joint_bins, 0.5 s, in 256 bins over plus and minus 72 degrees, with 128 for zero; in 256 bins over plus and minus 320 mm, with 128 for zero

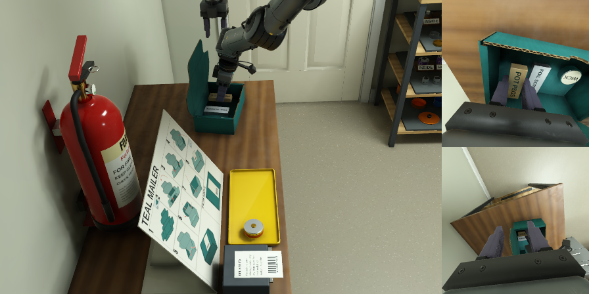R joints 7 -11 19 95 -44 -103 -64, 450 -237 220, 0 6 -100, -100 1 0, 50. L joints 32 -9 -77 43 -26 -52 96, 415 -92 46, 24 0 -97, 3 100 1, 29. Torso joints 762. Base. Camera 99 1301 1025, 18 -74 -65, -98 -18 -7

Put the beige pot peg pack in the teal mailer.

128 128 128 128 128 128 128 136 127 121 126 112 135 137 123 119 128 128 128 128
